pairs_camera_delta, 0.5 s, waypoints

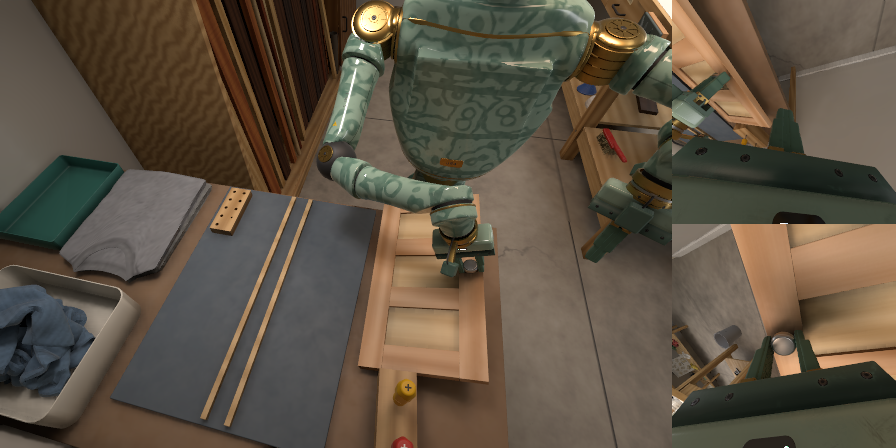R 295 93 750, 43 59 68, -88 12 46, 30. L 451 51 596, -20 77 61, 72 54 -43, 0. Base. Camera 1569, -3 -60 -80

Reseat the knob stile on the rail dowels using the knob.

R: position x=+28 y=+41 z=+46 rotation rx=+3.3 ry=-14.3 rz=+10.3 grip=-30 | L: position x=+0 y=+0 z=+1 rotation rx=+0.0 ry=+0.0 rz=+0.0
